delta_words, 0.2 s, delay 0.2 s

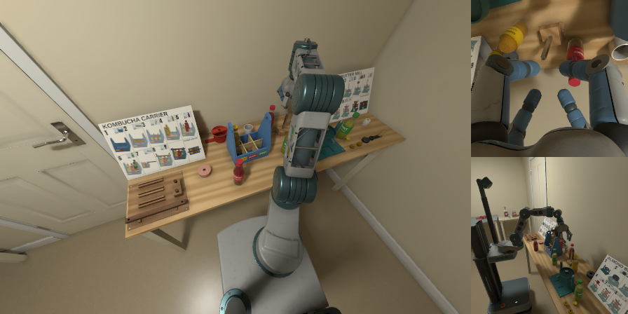R 276 469 715, 13 94 30, -80 -7 59, 44, tips 0 -32 158, 32 0 158, 0 32 157, -32 0 157. Base. Camera 733, 0 80 60, 100 0 0

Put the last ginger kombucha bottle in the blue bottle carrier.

R right 88 down 32 away 31 tipaway 2 cw 2 tipright 2t500500500i500500500m500500500r500500500
